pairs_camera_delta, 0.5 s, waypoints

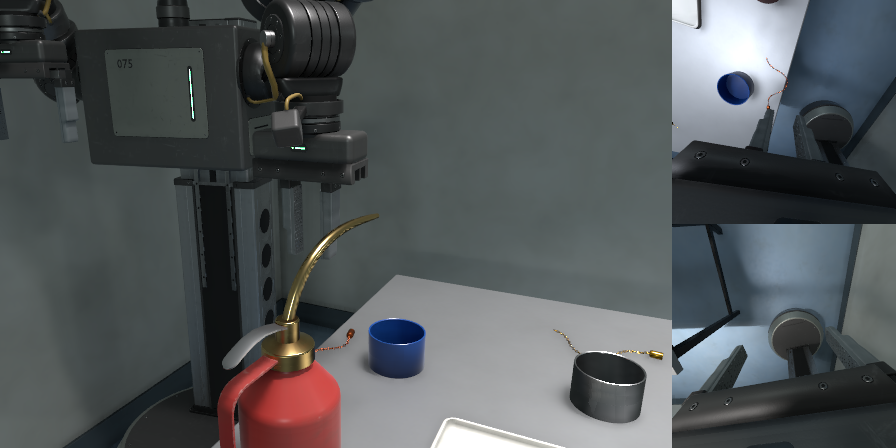R -423 -128 752, 0 96 27, -96 -7 27, 110. L -26 22 579, 1 96 28, -92 -10 39, 28. Camera 302, -1 -96 -27

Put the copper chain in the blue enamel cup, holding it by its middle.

R: position x=+0 y=+0 z=+0 | L: position x=-6 y=+64 z=+1 rotation rx=-0.1 ry=+3.2 rz=+0.9
